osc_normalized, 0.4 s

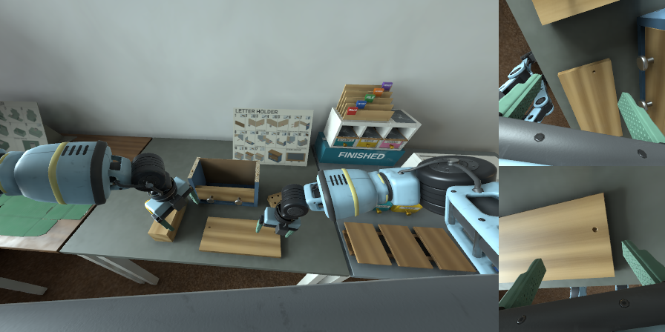R 383 -104 827, 3 19 -98, -13 -97 -19, 100. L 414 197 930, 4 -11 -99, 80 -59 9, 100. Base. Head -3 45. Camera 123 -4 1424, 71 -4 -70, -5 -100 0

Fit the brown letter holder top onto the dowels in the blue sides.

[0.000, 0.000, 0.000, 0.000, 0.000, 0.000, -0.82, 0.001, -0.194, -0.300, -0.048, -0.070, -0.798, -0.82, 0.000, 0.000, 0.000, 0.000, 0.000]
